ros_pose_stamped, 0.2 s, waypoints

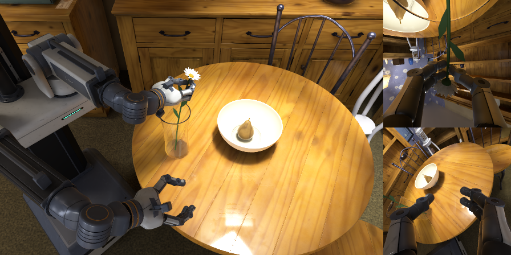R 696 165 1010, 13 85 -51, 78 -40 -48, 50, tips 0 -34 145, 12 33 146, -12 33 147. L 435 425 1065, -17 92 -35, -98 -13 14, 2, tips 0 11 145, 12 -8 147, -12 -8 146. Camera 944 -48 1692, -46 44 -77, 70 72 0
right_pose: {position: {x: 0.6958, y: 0.1647, z: 1.0105}, orientation: {x: -0.794, y: -0.350, z: -0.266, w: 0.420}}
right_gripper: {position: 0.0498}
right_thumb: {thumb_x: 0.0000, thumb_y: -0.0339, thumb_z: 0.1455}
right_index: {index_x: 0.0115, index_y: 0.0329, index_z: 0.1464}
right_middle: {middle_x: -0.0115, middle_y: 0.0331, middle_z: 0.1467}
left_pose: {position: {x: 0.4349, y: 0.4248, z: 1.0653}, orientation: {x: -0.588, y: 0.571, z: 0.466, w: 0.332}}
left_gripper: {position: 0.0023}
left_thumb: {thumb_x: 0.0000, thumb_y: 0.0111, thumb_z: 0.1451}
left_index: {index_x: 0.0115, index_y: -0.0084, index_z: 0.1468}
left_middle: {middle_x: -0.0115, middle_y: -0.0082, middle_z: 0.1464}

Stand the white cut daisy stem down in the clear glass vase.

right_thumb: {thumb_x: 0.0000, thumb_y: -0.0335, thumb_z: 0.1454}
right_index: {index_x: 0.0115, index_y: 0.0325, index_z: 0.1463}
right_middle: {middle_x: -0.0115, middle_y: 0.0327, middle_z: 0.1467}
left_pose: {position: {x: 0.4349, y: 0.4248, z: 1.0654}, orientation: {x: -0.588, y: 0.571, z: 0.467, w: 0.332}}
left_gripper: {position: 0.0054}
left_thumb: {thumb_x: 0.0000, thumb_y: 0.0126, thumb_z: 0.1451}
left_index: {index_x: 0.0115, index_y: -0.0109, index_z: 0.1469}
left_middle: {middle_x: -0.0115, middle_y: -0.0107, middle_z: 0.1464}
